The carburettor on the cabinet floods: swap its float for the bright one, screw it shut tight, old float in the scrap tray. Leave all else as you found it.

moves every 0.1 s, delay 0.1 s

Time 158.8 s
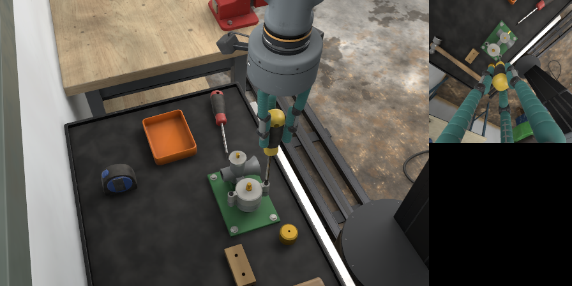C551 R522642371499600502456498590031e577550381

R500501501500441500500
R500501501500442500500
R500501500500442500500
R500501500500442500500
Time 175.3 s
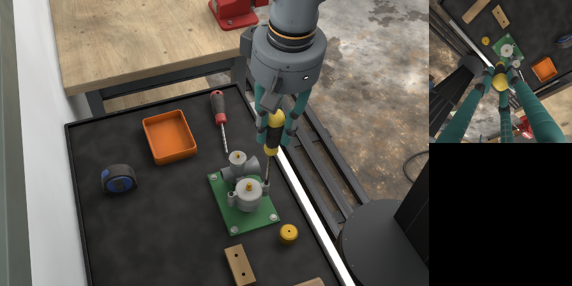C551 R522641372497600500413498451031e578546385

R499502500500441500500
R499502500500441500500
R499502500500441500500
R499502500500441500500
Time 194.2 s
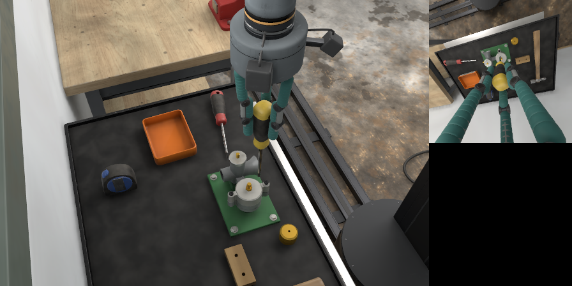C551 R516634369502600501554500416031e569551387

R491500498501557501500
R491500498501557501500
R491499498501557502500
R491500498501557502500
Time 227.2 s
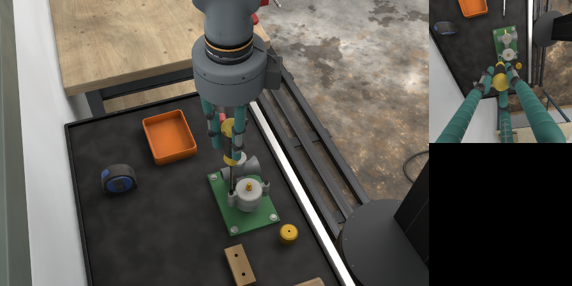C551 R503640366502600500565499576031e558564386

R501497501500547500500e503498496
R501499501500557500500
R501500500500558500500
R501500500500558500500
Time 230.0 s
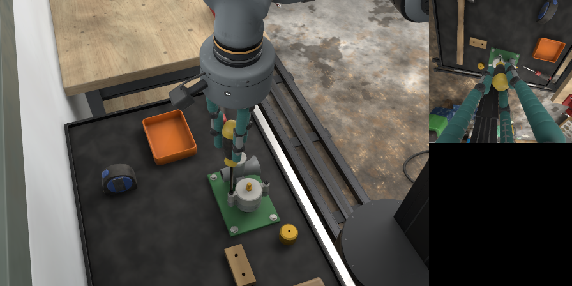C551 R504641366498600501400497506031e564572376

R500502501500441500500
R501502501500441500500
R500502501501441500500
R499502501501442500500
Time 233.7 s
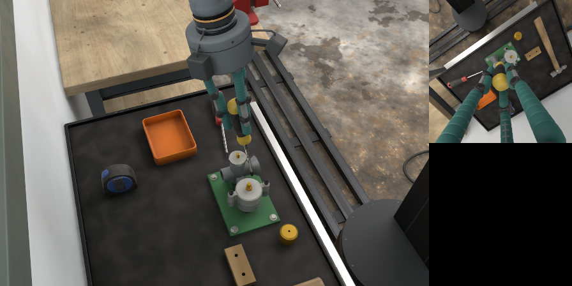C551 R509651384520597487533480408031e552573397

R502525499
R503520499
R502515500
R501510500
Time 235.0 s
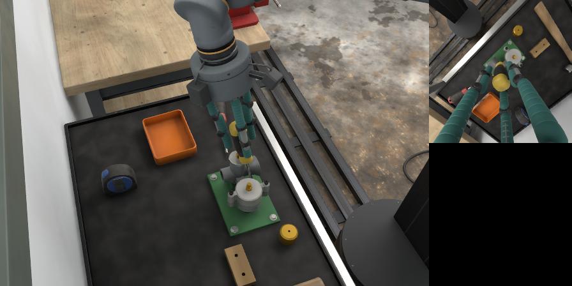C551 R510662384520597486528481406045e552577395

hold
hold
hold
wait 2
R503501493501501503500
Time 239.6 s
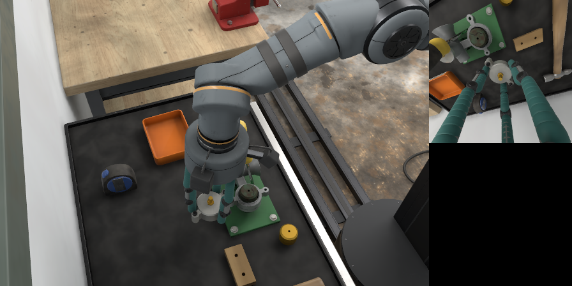C551 R491681359491600498567505426053e552594377

R495529509499493501500
R499526503
R499522501
R499517500
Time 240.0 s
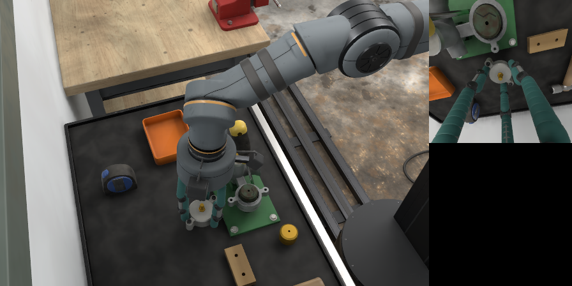C551 R489693362490599497574505432053e550602379

R499511500
R500505501
R501502500
hold
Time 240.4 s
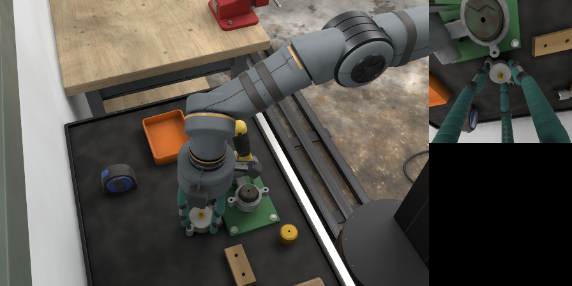C551 R489697362490599496573505432053e550605379

hold
hold
R500502500499500500513
hold
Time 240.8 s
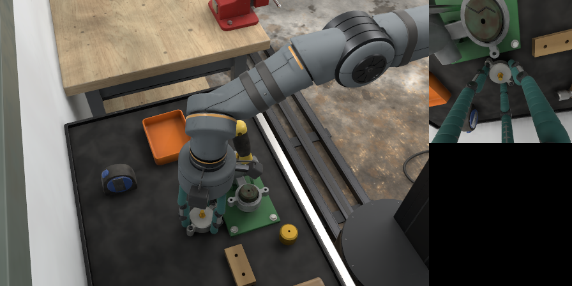C551 R489697362490599497573505432053e550605379

hold
R499500500
hold
hold
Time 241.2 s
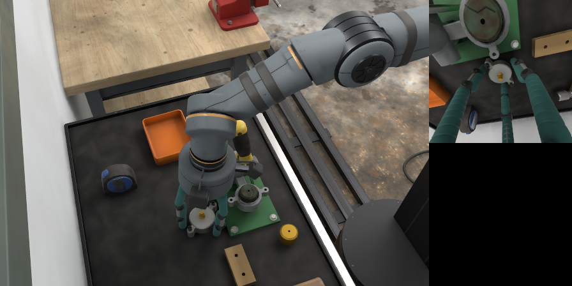C551 R489698362490599496573504432066e550605379

hold
hold
R501489500e503492497
R503477501500501500500
R506466499501504499500
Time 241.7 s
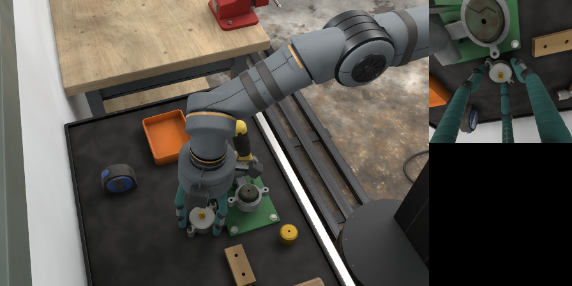C551 R489695363490599496573505432066e551601379

R511461497501508498500
R522460494501516497500
R534463493501522495500
R543469501501525494500
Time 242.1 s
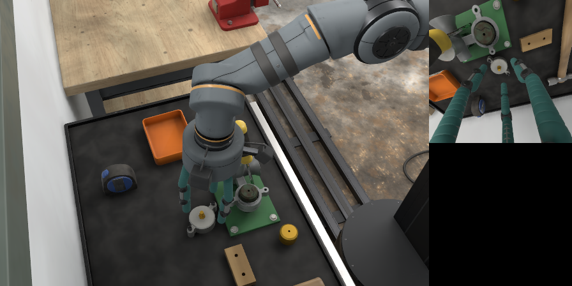C551 R496678361492600497560503420066e558585375

R544478515501525494500e528468499
R532498523501519495500
R518517523501512496500
R508527514501506497500
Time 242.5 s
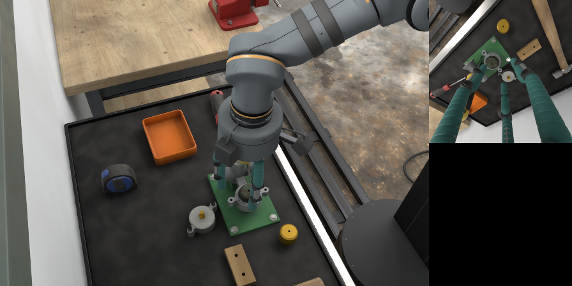C551 R512673367498600499533500405066e566577376

R502525504
R500518500
R500510500
R500504500
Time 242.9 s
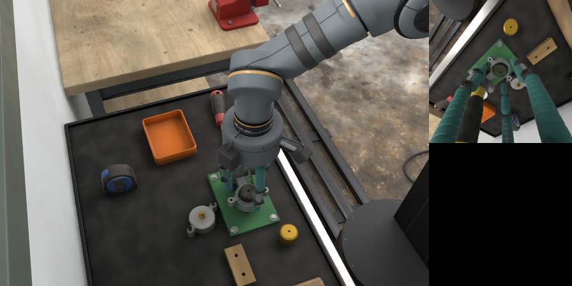C551 R513682369500600500530500405066e565581376

R500501500
hold
hold
hold
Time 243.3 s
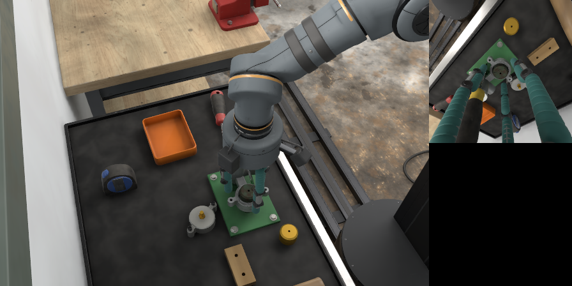C551 R513683369500600500530500405066e565581376

hold
R500500500500500500464
hold
R500500500
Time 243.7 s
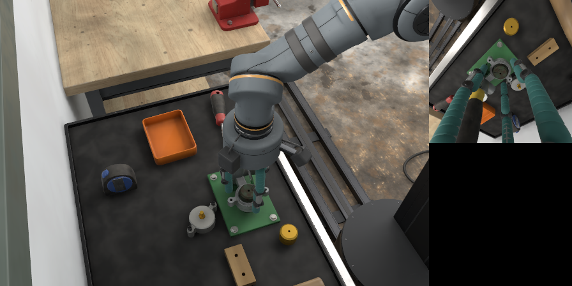C551 R513683369500600500530500405061e565581376

hold
hold
hold
hold
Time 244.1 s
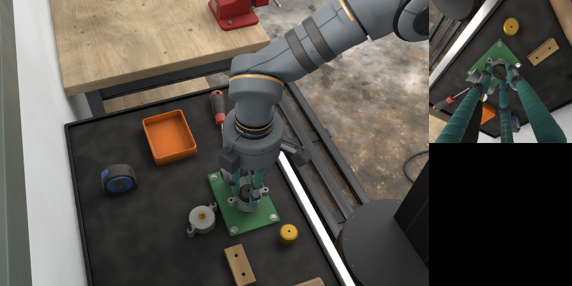C551 R513683369500600500530500405034e565581376

hold
R500500500500500500494
hold
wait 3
R500495500
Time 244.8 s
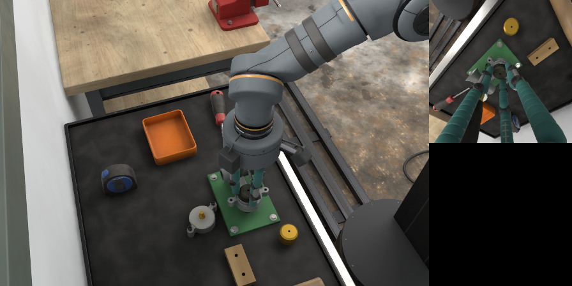C551 R513683369500600500530500405034e565581376

R500490500
R500484500
R499480500
R496477497
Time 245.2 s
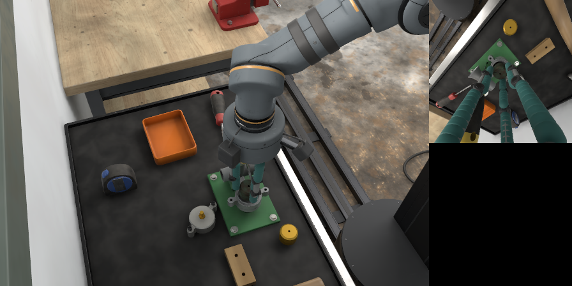C551 R513678369499600500530500405034e566579376

R490479492500499500500
R477487483500497501500
R464497479501495502500
R455503494500494504500
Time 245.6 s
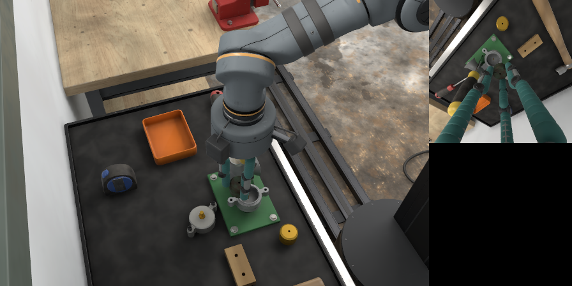C551 R506670364499600500533501406034e563577375

R452504514499494505500
R456503531499493505500
R462503541499492506500
R468505545499492506500e489508531
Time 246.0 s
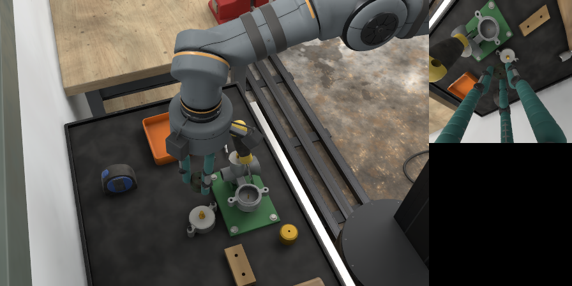C551 R487671372493600501542504409034e551589382

R474506547500492506500e492505529
R479508549501492506500e495502527
R484509551501493505500e499501527
R488509550501494504500
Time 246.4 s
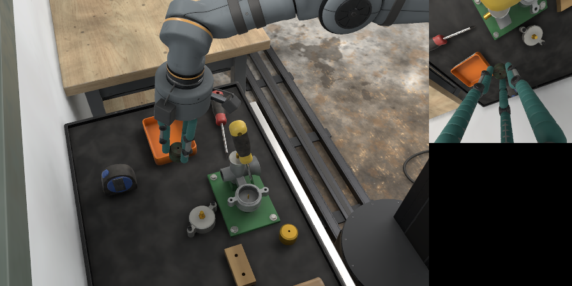C551 R477674393485599500552508415034e547592395

R491509547501494504500
R493508540501495503500
R494507533500497502500
R496507524500499501500
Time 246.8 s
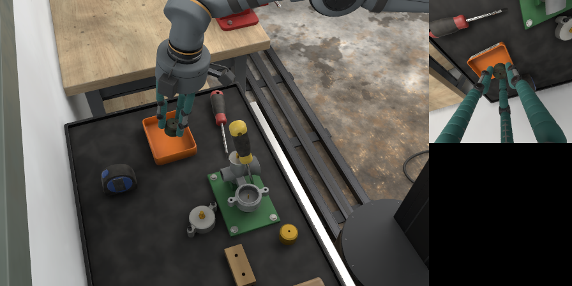C551 R474679414480598499559511420034e546593409

R497507516501499501500
R499505507
hold
hold
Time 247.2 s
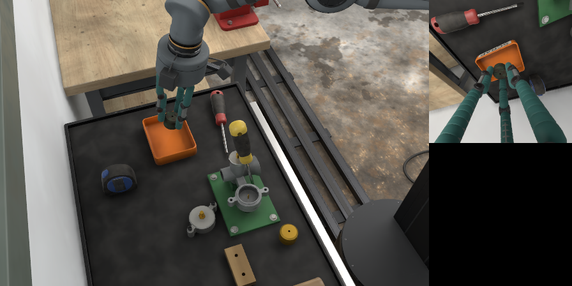C551 R473681418479598500560513421034e545594411

hold
hold
R499506500
R498512499
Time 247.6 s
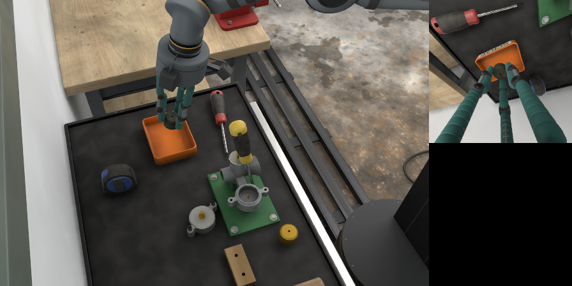C551 R473681418479598500559513421034e545594411

R497518499
R496520498499500501500
R496519499
R497514500
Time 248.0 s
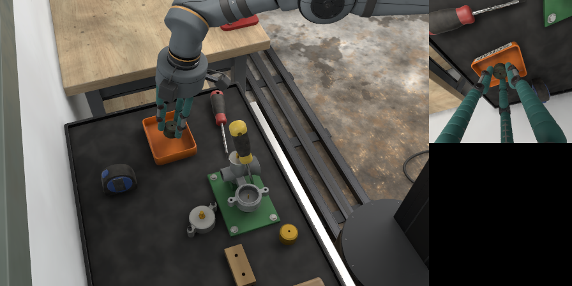C551 R472689417479598499559512420034e544600412

R498510500
R498506500
hold
hold
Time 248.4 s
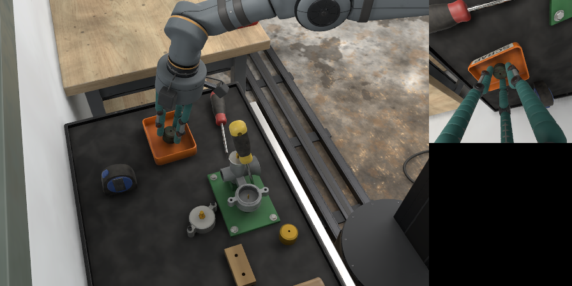C551 R471693417479598499559512420034e543604413

hold
hold
R500500500500500500516
hold
hold
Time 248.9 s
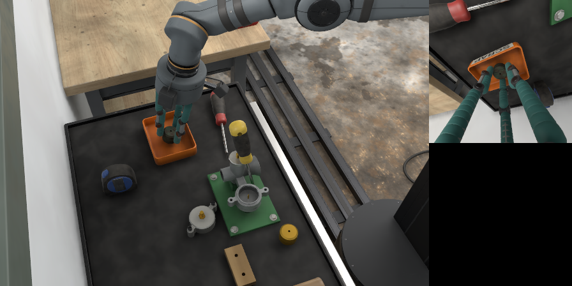C551 R471693417479598499559512420036e543604413

hold
hold
hold
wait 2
R503489500
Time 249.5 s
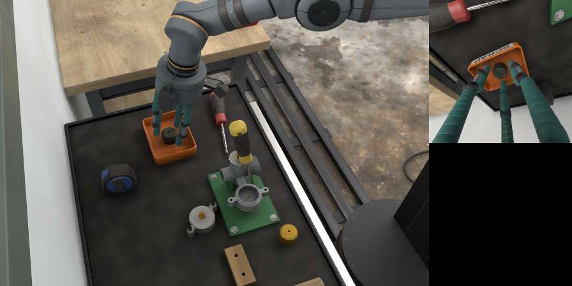C551 R471693417479598499559512420050e543604413

R507477500
R517470500500501499500e513471491
R529470501500502498500e520467489
R543478501500503497500e529461488
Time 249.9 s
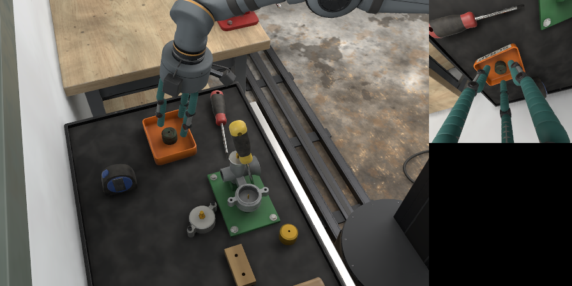C551 R478681418479598499558512420050e549592409

R555487501500504496500e535463488
R559493496500506496500
R559495490501506495500
R556496480501506494500
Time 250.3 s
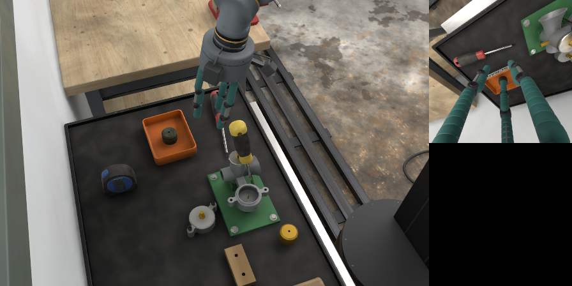C551 R502677415482598500553509416050e566577403

R553498471500507494500
R548499464500507494500
R545500459500507494500
R539501454500507494500
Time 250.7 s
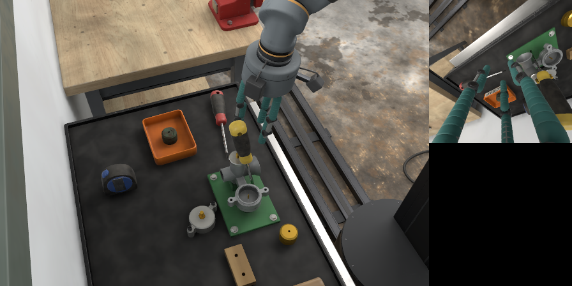C551 R522676400489599501544506411050e579568392

R533503451499507494500
R525504447499506495500e513503469
R518505444500505495500
R510506444500505496500
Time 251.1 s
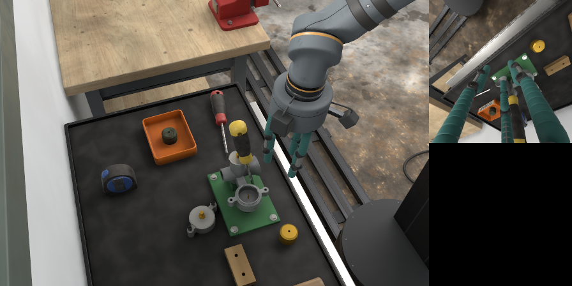C551 R533677380495600500537502407050e584567383

R501508448500504497500
R497506455499503498500
R497506464499503498500
R498506474
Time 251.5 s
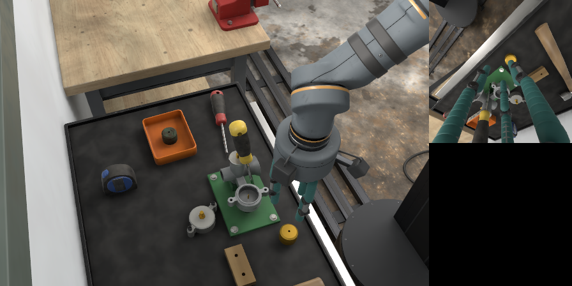C551 R533680357500600501530501405050e581574367

R499506483
R499504491
hold
hold
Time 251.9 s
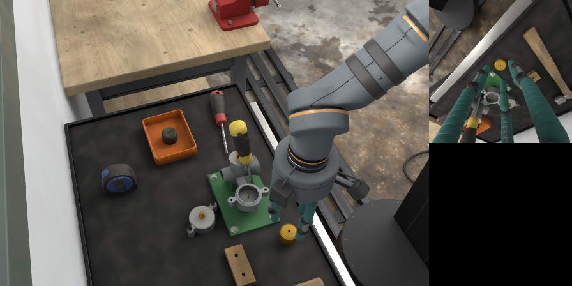C551 R532682352500600500530500405050e581576364

hold
R500505500
R500512500
R500518500
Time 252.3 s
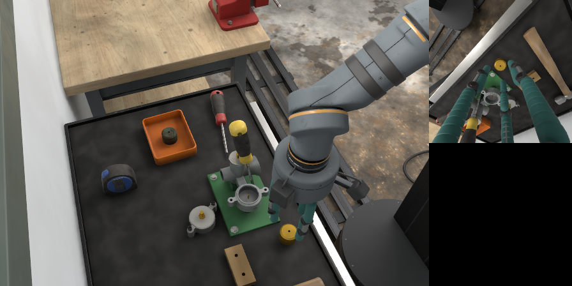C551 R532684352500600500530500405050e580576364

R500521500
R500520500
R499516500
R499510500
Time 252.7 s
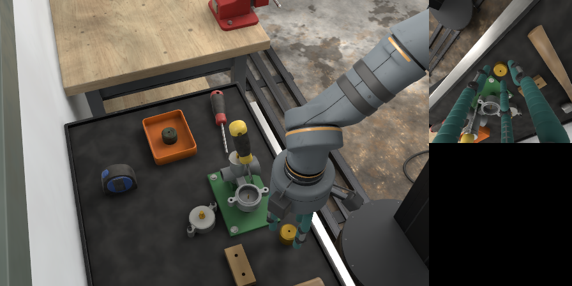C551 R532692352500600500530500405050e578582364

R500506500
R500503500
hold
R500500500
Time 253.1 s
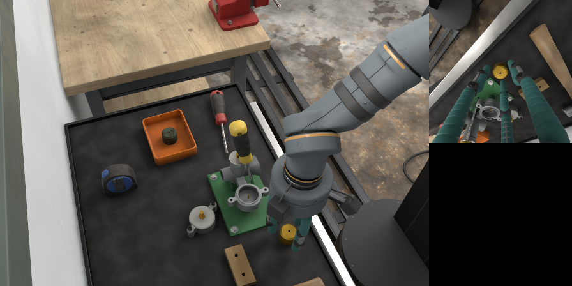C551 R532695352500600500530500405050e578584364

hold
R501500500500500500479
hold
R500500500
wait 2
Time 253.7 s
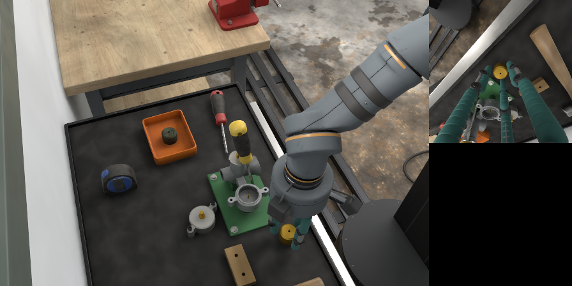C551 R532695352500600500530500405039e578584364

hold
hold
R500500500500500500494
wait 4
R500491500
R499481501
